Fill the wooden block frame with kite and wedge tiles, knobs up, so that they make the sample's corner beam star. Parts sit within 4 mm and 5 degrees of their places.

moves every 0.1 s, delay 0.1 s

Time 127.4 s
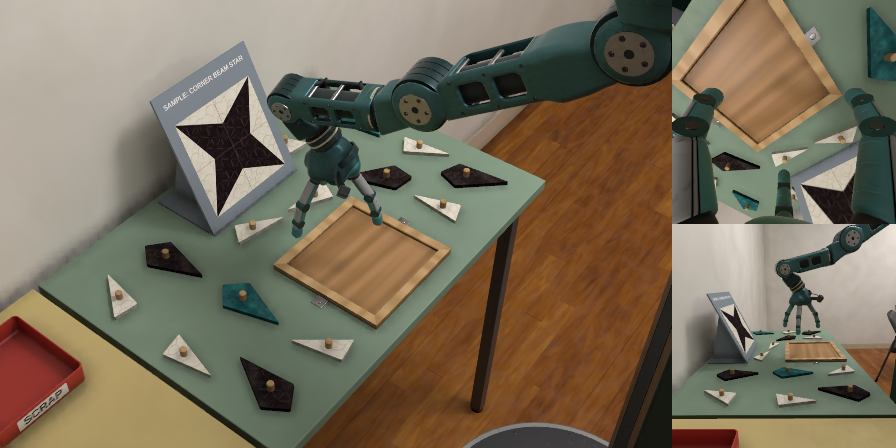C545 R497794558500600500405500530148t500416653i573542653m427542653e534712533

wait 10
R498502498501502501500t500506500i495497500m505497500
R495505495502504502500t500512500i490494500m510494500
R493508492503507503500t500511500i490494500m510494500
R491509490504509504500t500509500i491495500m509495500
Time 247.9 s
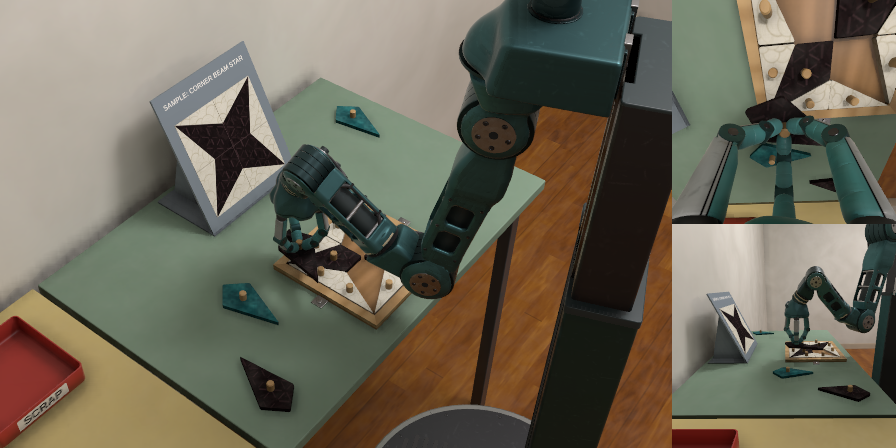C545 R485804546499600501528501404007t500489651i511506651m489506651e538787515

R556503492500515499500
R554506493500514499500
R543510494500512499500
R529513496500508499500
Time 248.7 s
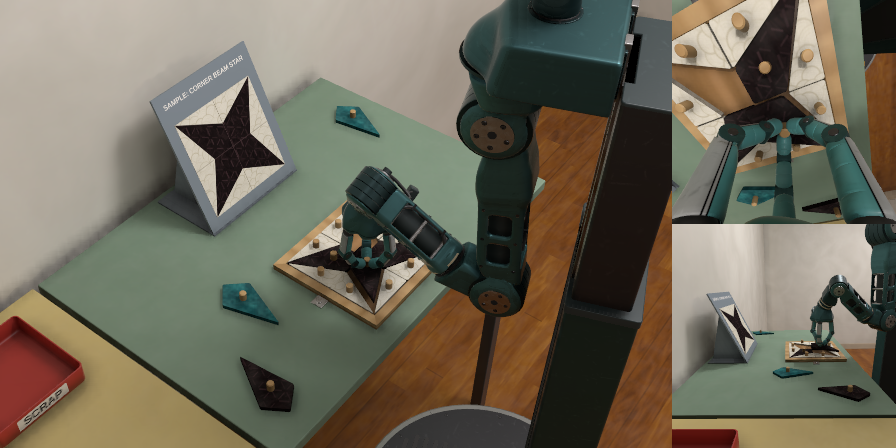C545 R513812542500600500501500400007t500489651i511506651m489506651e567788506

R500503500
hold
hold
R500502500502500500500
R501504500504500501500
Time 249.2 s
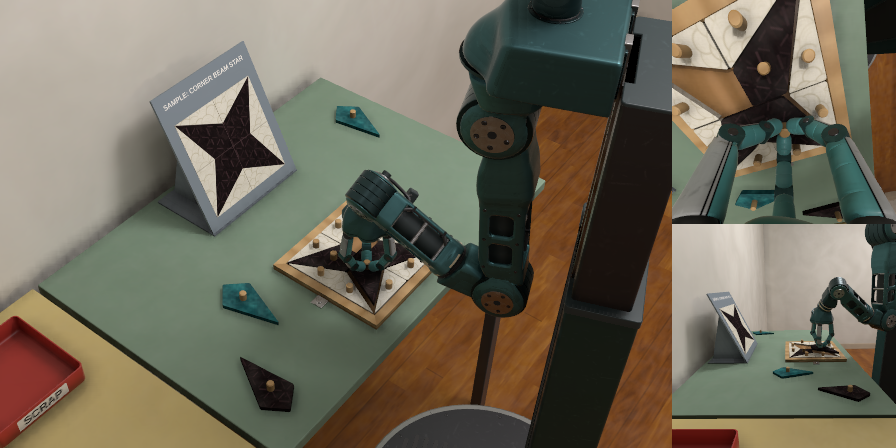C545 R513813542500600501501501400007t500489651i511506651m489506651e568788506

R501505499505500501500
R501504498504500501500
R500503496503500500500
R500502495
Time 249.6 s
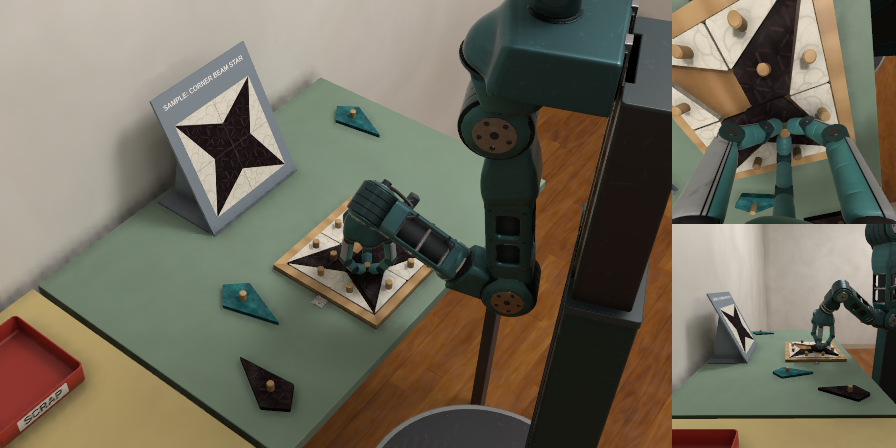C545 R513815542499600506501506400007t500489651i511506651m489506651e571788506

R501503497498501500500
R501505499496500500500
R500506501495500499500
R500506501495500499500
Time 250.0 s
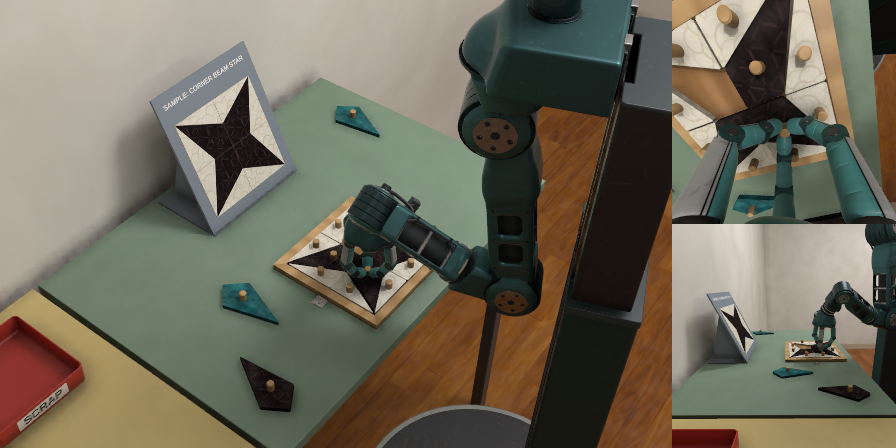C545 R513816541499600505501505400007t500489651i511506651m489506651e572788506

hold
R500501501
hold
hold
Rt500510495i487493492m513493492
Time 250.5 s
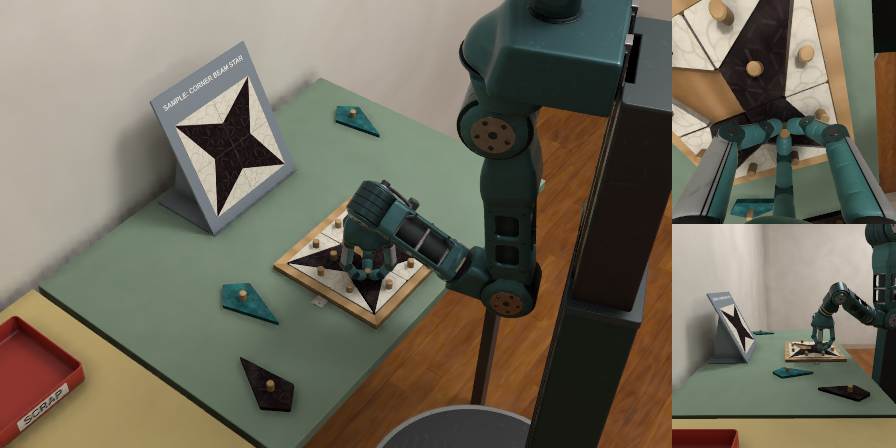C545 R513818541500600501501501400010t500487651i512507651m488507651e570788506

Rt500503499i495498498m505498498
Rt500499500i501500500m499500500
Rt500499500
Rt500498500i501501500m499501500
Rt500498500i502501500m498501500
Rt500493500i505503500m495503500
Rt500489501i509505501m491505501
Rt500488501i510506501m490506501
Rt500490501i509505501m491505501
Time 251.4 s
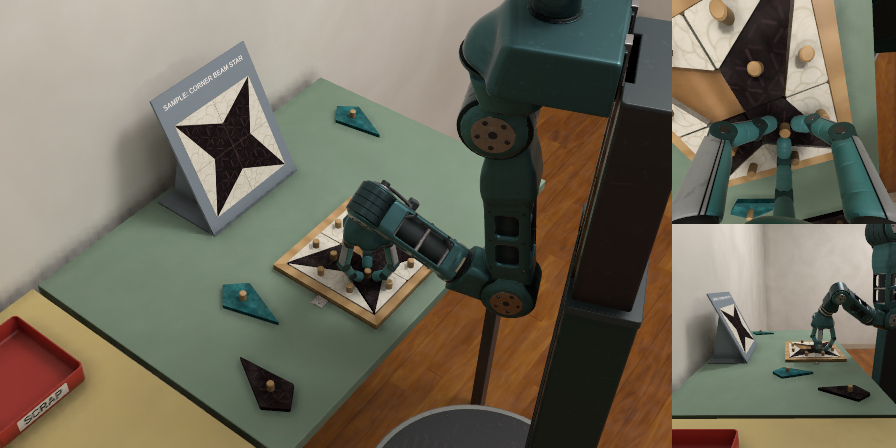C545 R513818541500600501501501400024t500480651i517510651m483510651e570788506

R500499500t500493501i507504501m493504501
R500490500t500498501i502501501m497502501
R498480499t500504499i495497499m505497499
R489478496500497500500t500513496i485491494m516491494
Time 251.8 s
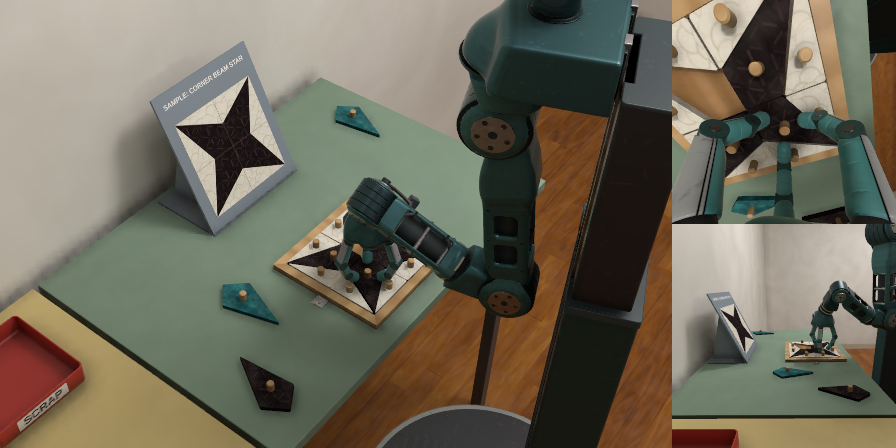C545 R513814541500600501501501400037t500473652i523513652m477514652e568788506

R478483492500494500500t500520491i476486487m525486487
R466489485500489500500t500497501i503502501m497502501
R459493478499486500500t500492504i510506506m490506506
R458496469499484500500
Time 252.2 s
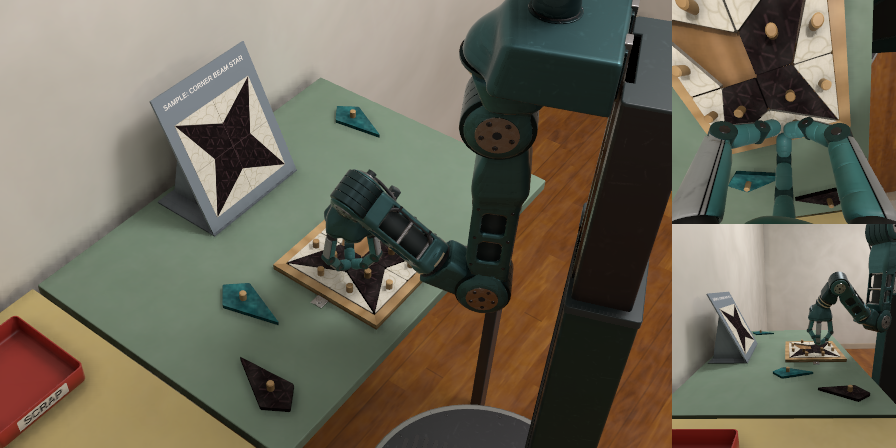C545 R503809537500600501512501401013t500482649i511506647m489507648e560789509

R462499463499483500500
R468501457500482500500
R473501454500482501500
R478501452499482501500
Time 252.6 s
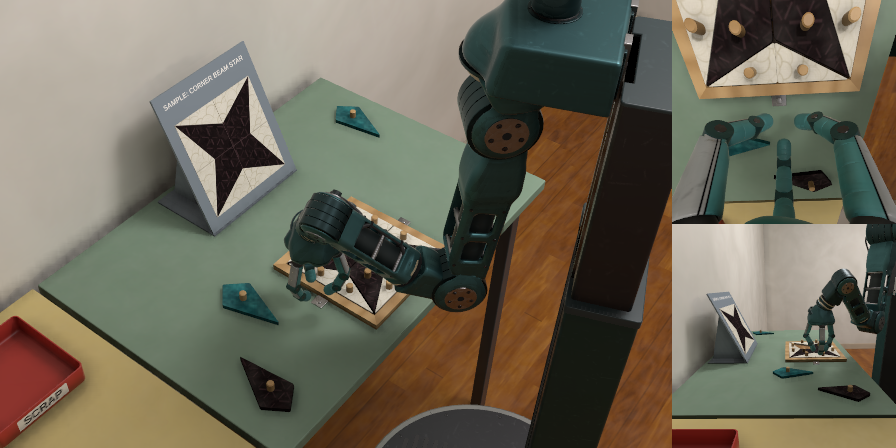C545 R487808518501600501539501408030t500476652i520511653m480512653e547789509

R481501451499483500500
R482501449499483500500
R483502449499483500500
R483503450498483501500
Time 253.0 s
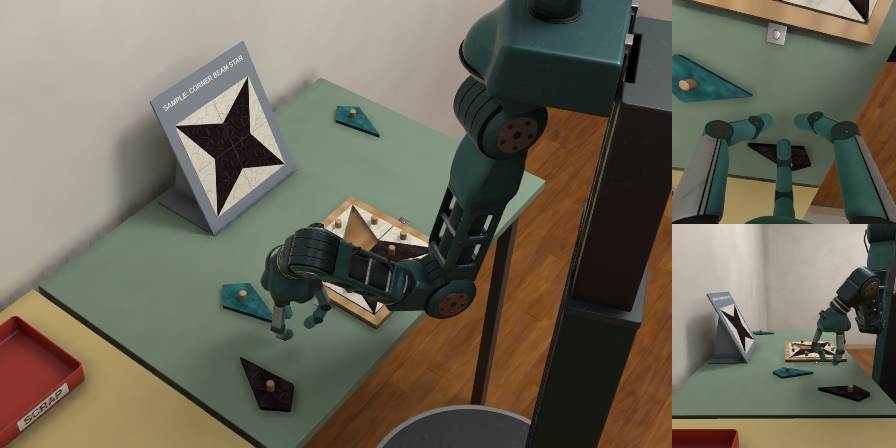C545 R480809498501600501560501420030t500476652i520512653m480512653e541787504

R482505452498483501500
R483507461499486500500
R486509471499489500500
R490509483499493500500
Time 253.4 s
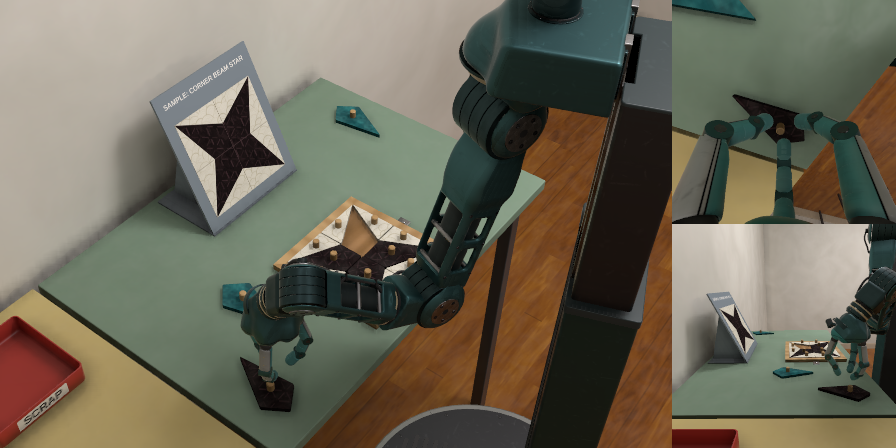C545 R474811482501600501574500433030t500476652i520512653m480512653e537786499

R494507492
R498504498
R500502500
hold
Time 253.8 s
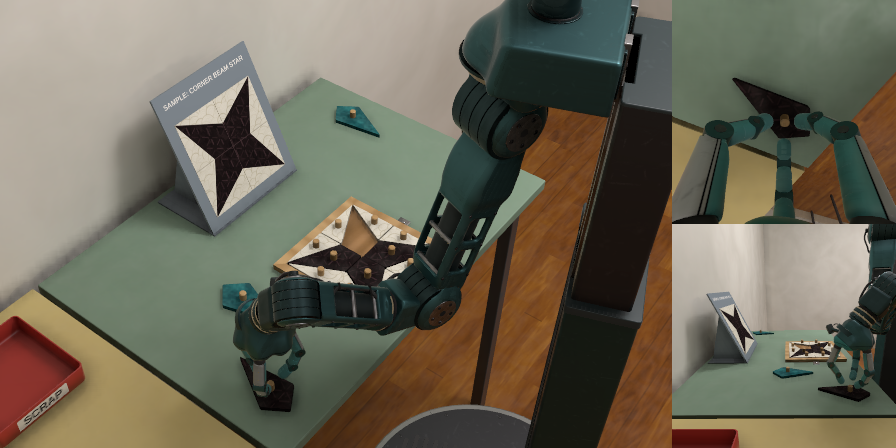C545 R472814479501600500577500436030t500476652i520512653m480512653e536786497

hold
R500508500500500501500t500505500i495497500m505497500
R500515499t500511500i490494500m510494500
R500515499t500507500i495497499m505497499
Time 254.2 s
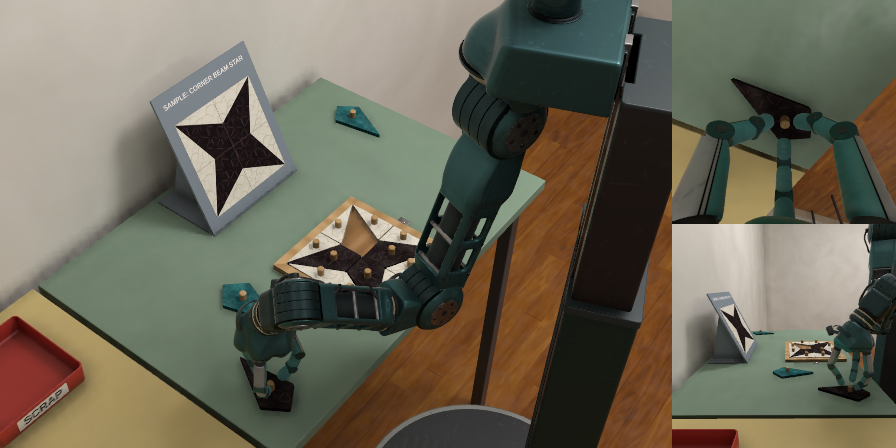C545 R472817479500600500577500436021t500481652i516509653m484509653e537786498

R500509500t500506497i491495495m509495495
R500504500t500502500i498499500m503499500
R500502500t500503499i496498499m504498499
Rt500511496i487492493m513492493
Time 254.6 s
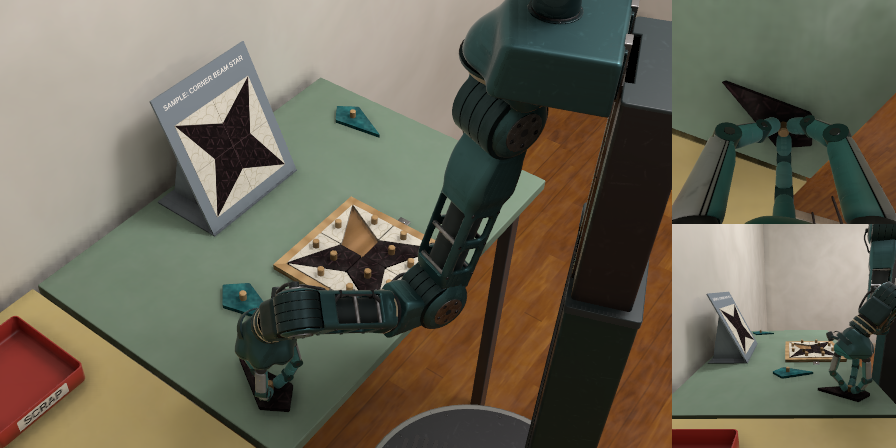C545 R471819479500600500577500436010t500486652i511507652m489506652e538786499

Rt500519489i476486483m523487483
Ri477487483
R500499500t500516491i480488485m520489486
R500492500t500514492i481489487m519489487
R500485500m518490487
R500478500m518490488
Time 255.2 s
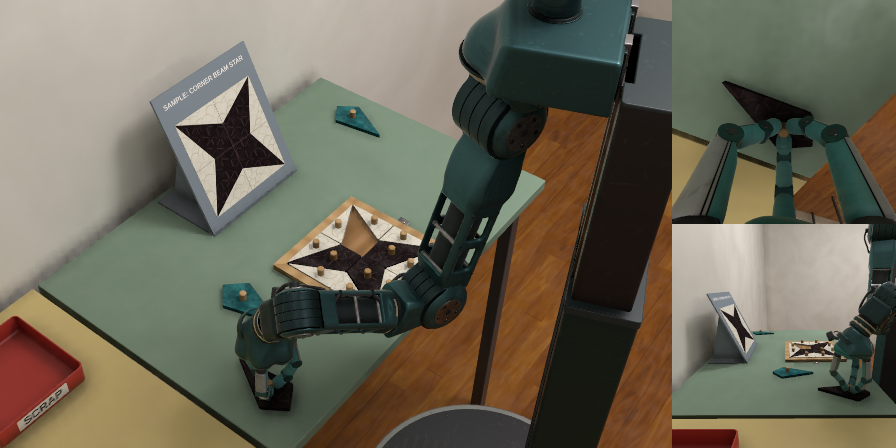C545 R471817479500600500577500436007t500488651i510506651m490506651e537786498

R500476500i482490487
R500483500
hold
R500499500
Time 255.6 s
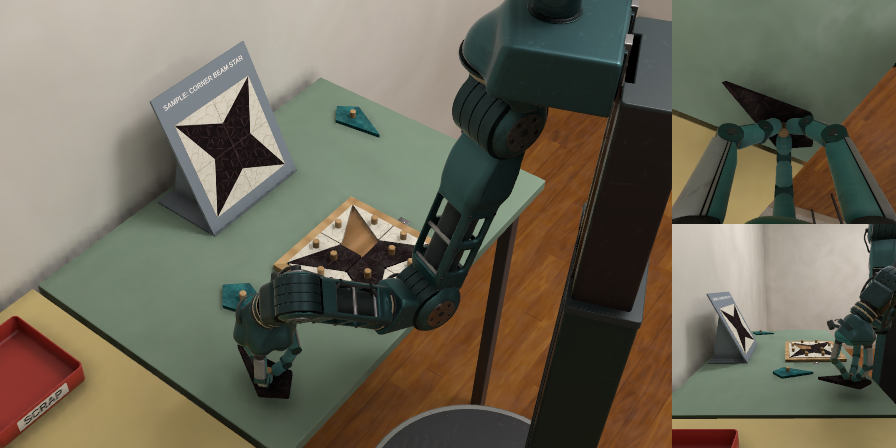C545 R472810479500600500577500436007t500488651i510506651m490506651e534785497

hold
R500499502
R501494509500501500500
R503489520500503500500
R506489536500506500500
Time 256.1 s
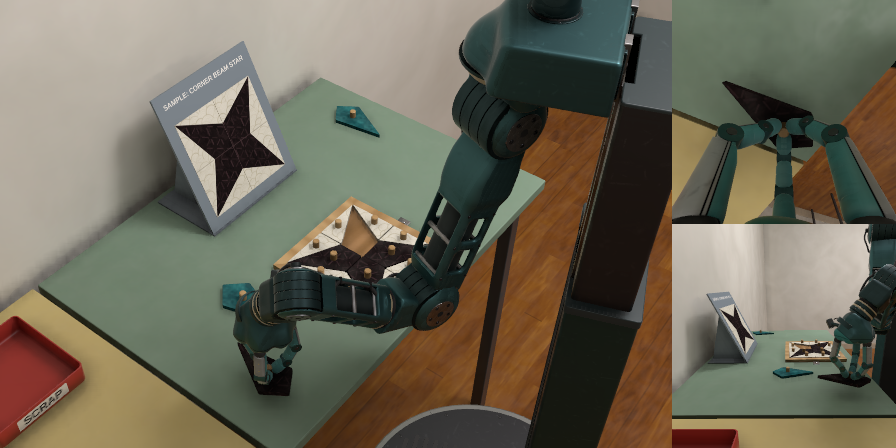C545 R472808481500600500576500435007t500488651i510506651m490506651e534785498

R509491550500509500500
R512495556500510500500
R513497556501510500500
R515499555501510500500
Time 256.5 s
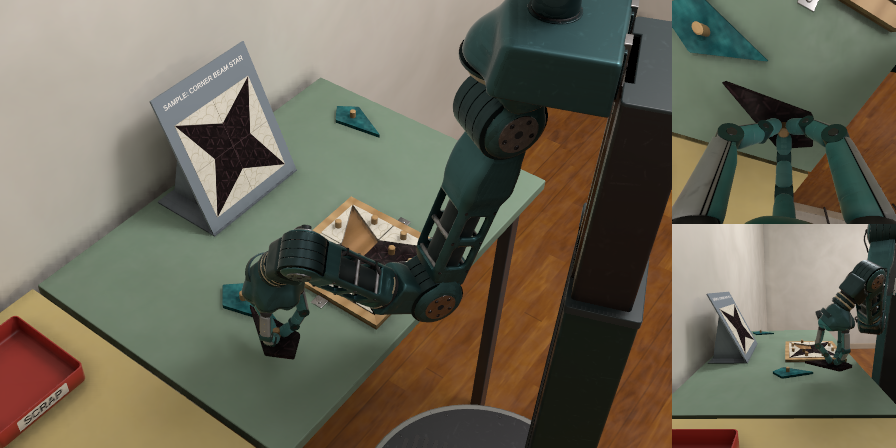C545 R476805501499600499568500426007t500488651i510506651m490506651e539787505

R518500555501510500500
R520500554501510500500
R521499553501510500500
R522499551501510500500
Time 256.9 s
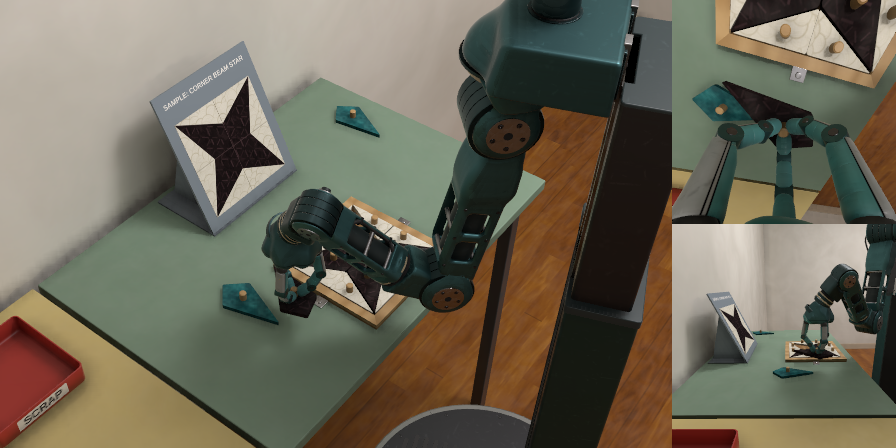C545 R482805521499600499558500419007t500488651i510506651m490506651e544788509

R524500548501509499500
R525500545501509499500
R525500543501509500500
R526500542501508500500
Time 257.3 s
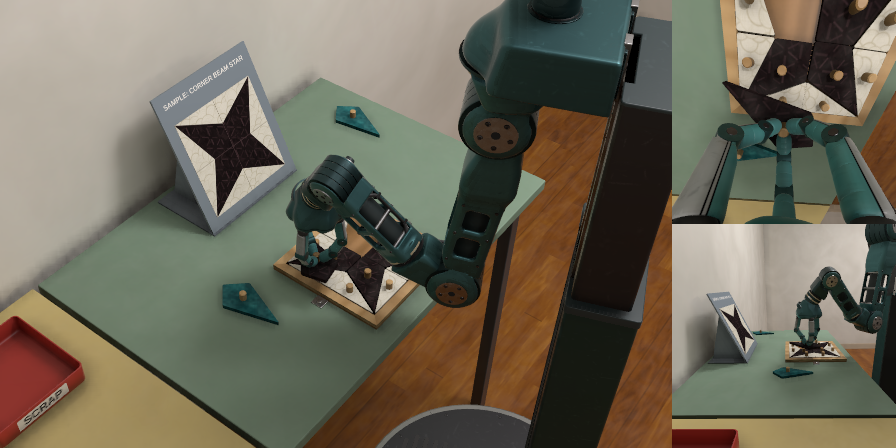C545 R491805541500600500547500411007t500488651i510506651m490506651e549789512

R527501541501508500500
R528503539501508500500
R528506537501508500500
R523509529501507499500
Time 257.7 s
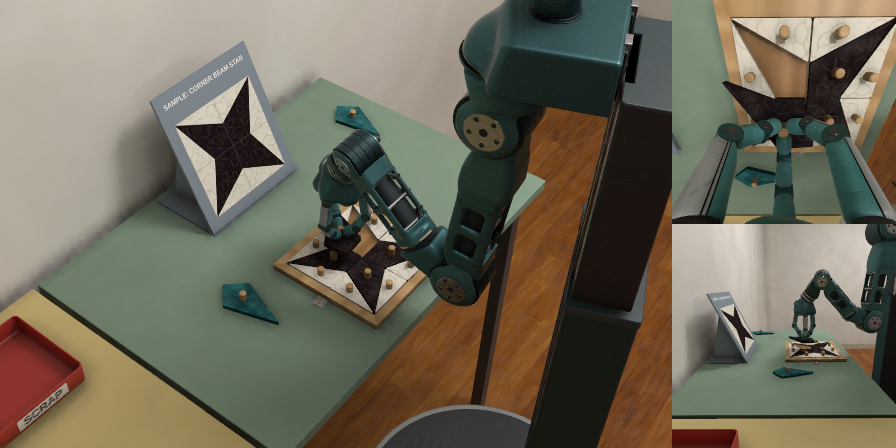C545 R504805560499600500534500406007t500488651i510506651m490506651e553789513

R517512520501505499500
R508514509
R503515503
R500511500
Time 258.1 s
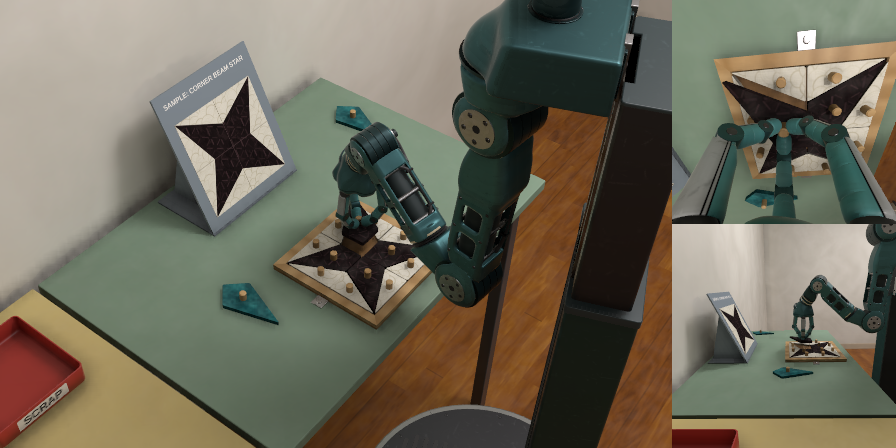C545 R510811567500600500529500404007t500488651i510506651m490506651e555789511

R500507500
hold
hold
hold
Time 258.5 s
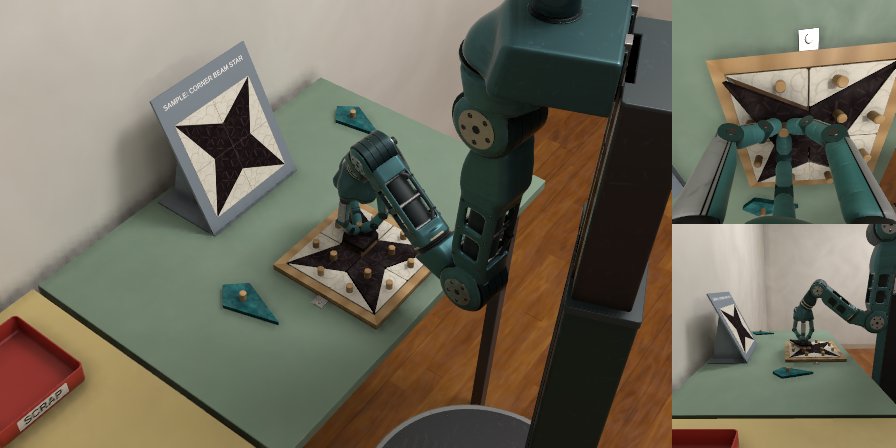C545 R510813567500600501529500404007t500488651i510506651m490506651e556789510

R500502500498500500500
R500504500496501500500
R500505501495501500500
R499504501495500499500
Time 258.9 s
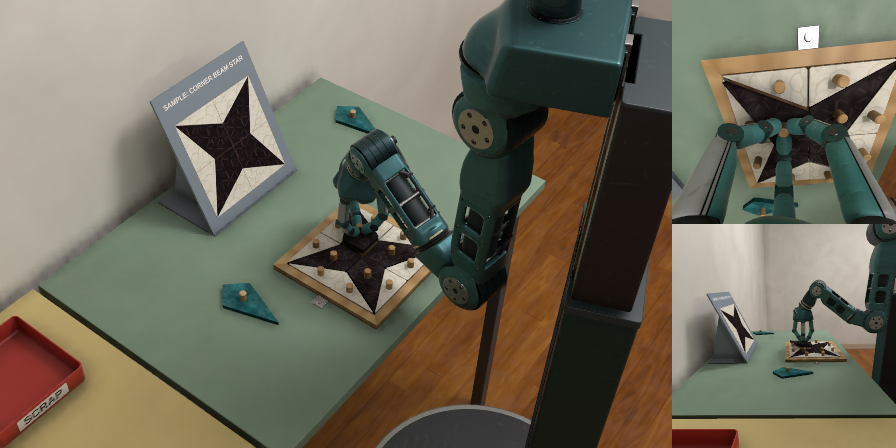C545 R510815567500600496528496404007t500488651i510506651m490506651e555789511

R499503504
R499502505
R500503504502500500500
R500504501504500501500
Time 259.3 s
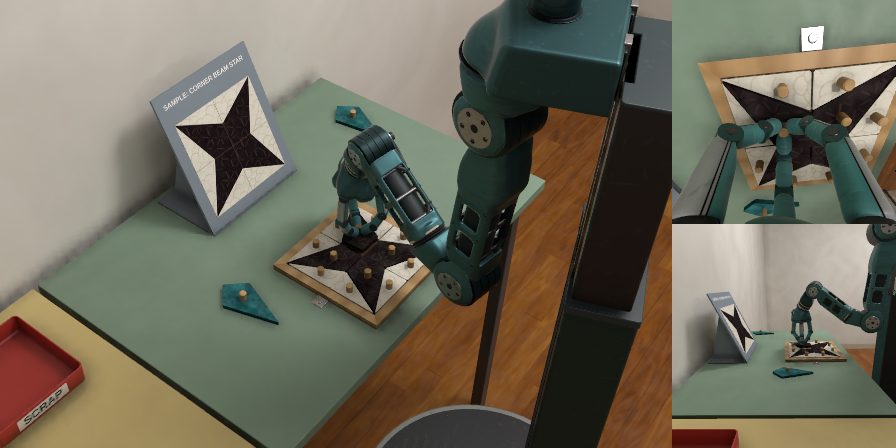C545 R509816568501600494529494404007t500488651i510506651m490506651e554789513

R501506498505500501500
R501506497505500501500
Ri481489487m519490488
Rm519490488
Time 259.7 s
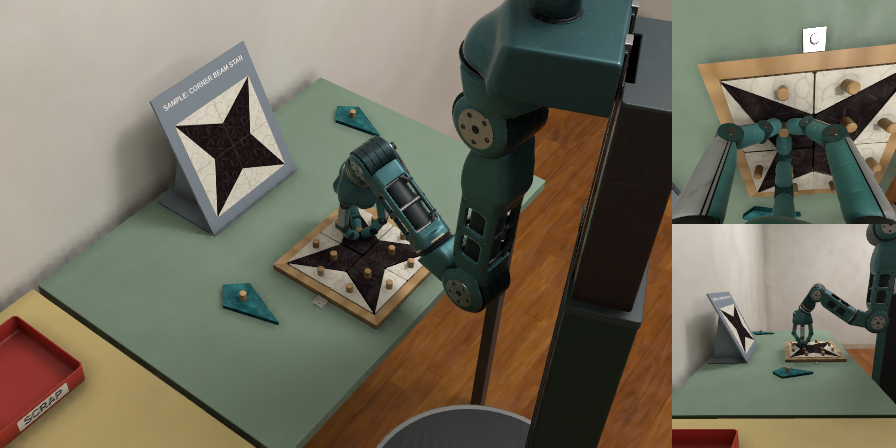C545 R510818568500600500529500404007t500488651i510506651m490506651e557789509

Rm519490487
hold
Rt500510495i485491491m515493491
Rt500504498i495497497m505497497
Rt500499500i501500500m499500500
Rt500499500
Rt500498500i501501500m499501500
Rt500498500i502501500m498501500
Rt500494500i506503500m494504500
Rt500490501i509505501m491505501
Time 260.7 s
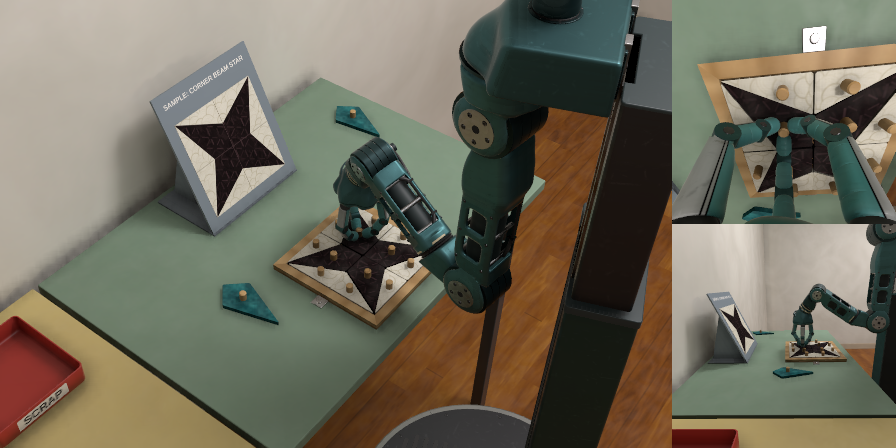C545 R510818568500600500529500404014t500484651i513508651m487507651e557789509

Rt500489501i510506501m490506501
Rt500490502i509505502m491505502
R500499500t500493502i507504502m493504502
R500490500t500498501i501501501m499501501
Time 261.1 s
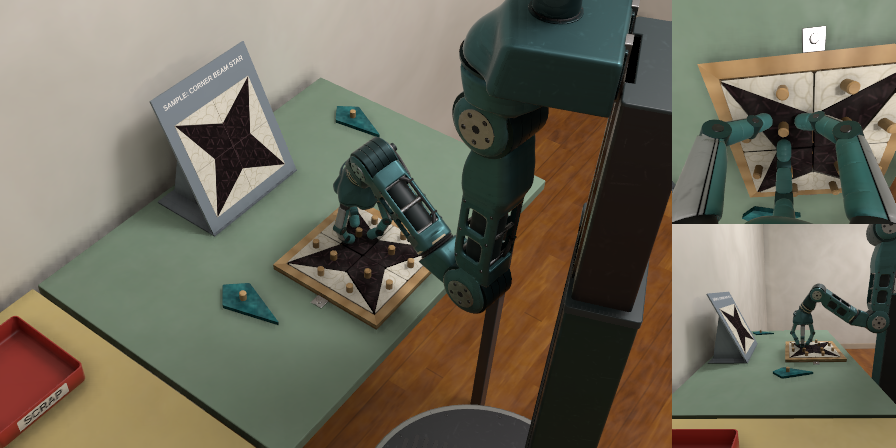C545 R510817568500600500529500404036t500473652i522513652m478513652e557789509

R499480501t500507498i492495497m508495497
R496474506t500514495i483490493m517490493
R494474511t500516493i481489490m520489490
R490471519t500497502i503502502m497502502
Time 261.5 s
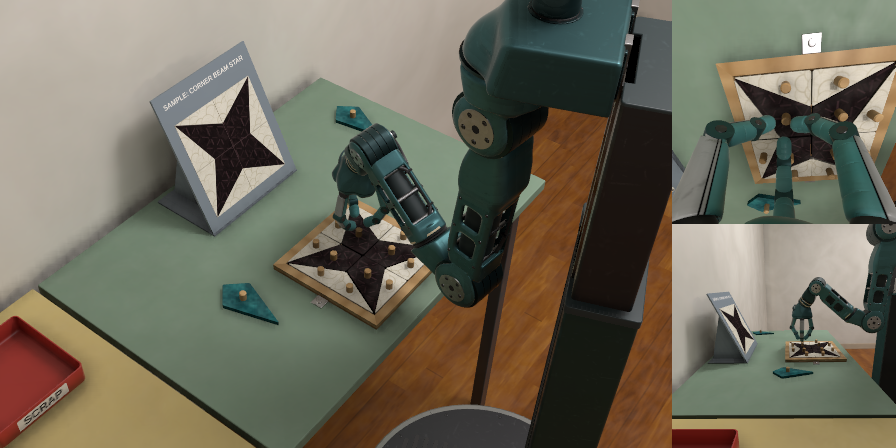C545 R509808570500600500529500404007t500485648i509505647m491505647e552789515

R487467525i511507506m488507506
R486465528
R487466527
R489471523
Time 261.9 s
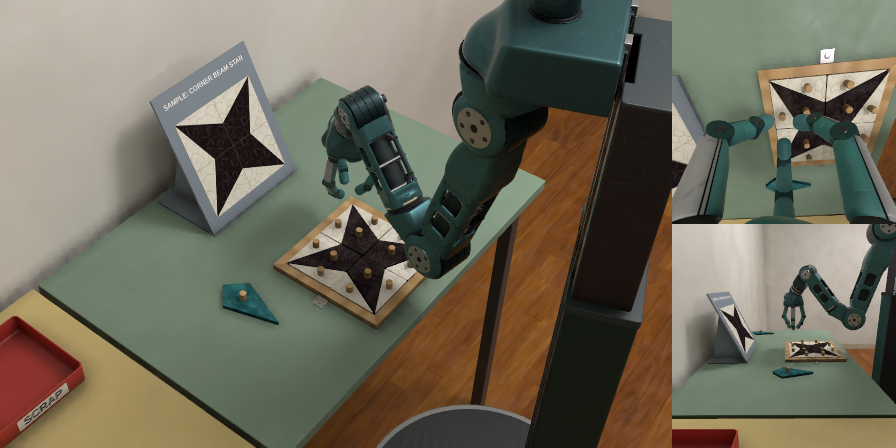C545 R503795580500600500529500404029t500477652i520511652m480512652e539785530

R491478518
R494487512
R496493508
R498497504
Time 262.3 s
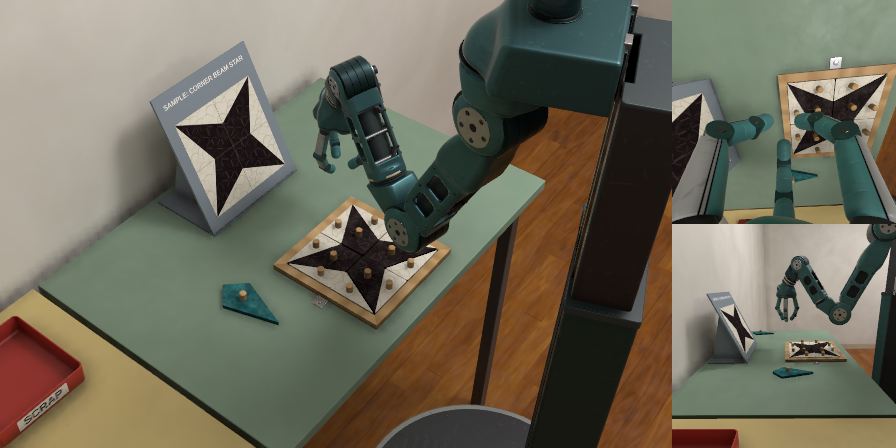C545 R500788586500600500529500404031t500477652i520512652m479512653e533782536

hold
hold
hold
hold
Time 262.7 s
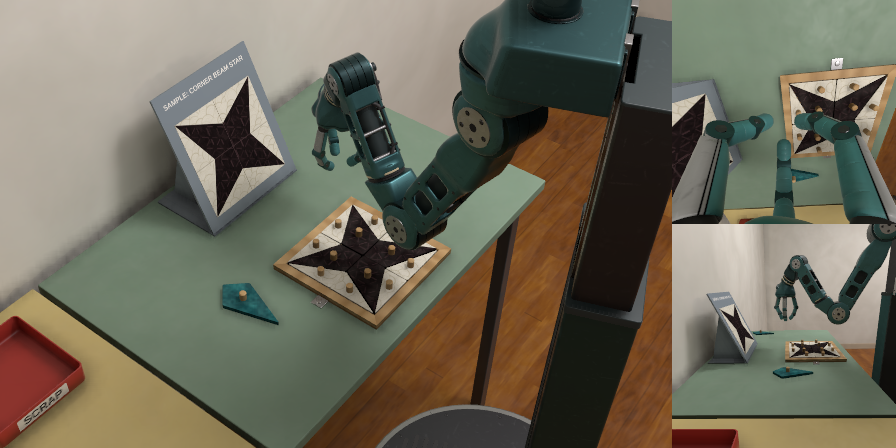C545 R500788586500600500529500404031t500477652i520512652m479512653e533781538

hold
hold
hold
hold
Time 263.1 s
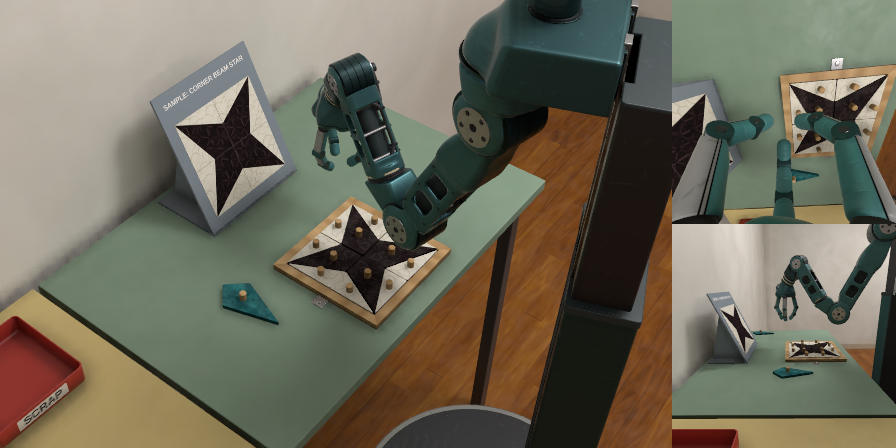C545 R500788586500600500529500404031t500477652i520512652m479512653e533781538

done
